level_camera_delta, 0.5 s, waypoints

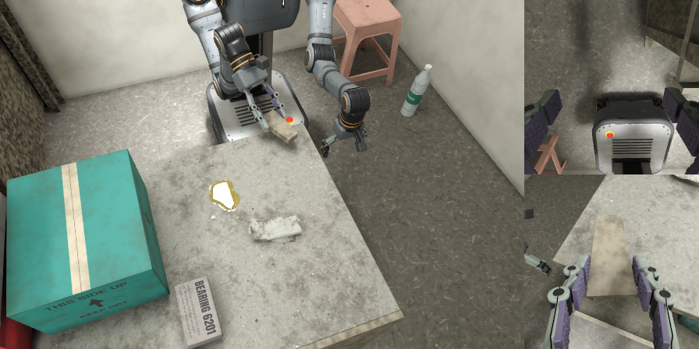R 31 760 673, 48 60 -63, -78 -4 -63, 47. L 262 992 739, 0 100 0, -95 0 -32, 106. Camera 1590, 1 84 55, 100 -1 0

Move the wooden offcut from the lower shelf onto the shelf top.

R510507504504501498490 L500500500500500500500
